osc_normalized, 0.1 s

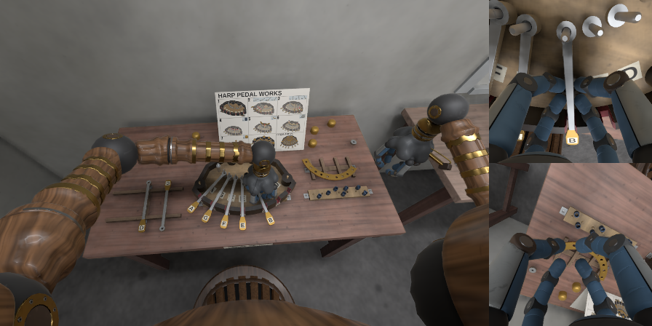R 493 -574 222, 0 0 -100, 31 95 0, 28, tips 0 -24 179, 24 0 179, 0 24 179, -24 0 179. L 484 -98 64, -5 -1 -100, 86 -52 -4, 22, tips 0 21 178, 21 -3 177, 2 -21 178, -20 2 177. Base. Head -4 58. Camera 105 -9 934, 52 -4 -85, -8 -100 0

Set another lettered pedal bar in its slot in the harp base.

[0.000, 0.000, 0.000, 0.000, 0.000, 0.000, 0.70, 0.000, 0.000, 0.000, 0.000, 0.000, 0.000, 0.000, 0.000, 0.000, 0.000, 0.000, 0.000, 0.000, 0.000, 0.050, 0.000, 0.000, 0.000, 0.75, 0.000, 0.014, 0.000, 0.007, 0.005, 0.005, -0.009, -0.011, 0.000, -0.011, -0.004, 0.006, 0.000, 0.000, 0.000, 0.000, 0.000]
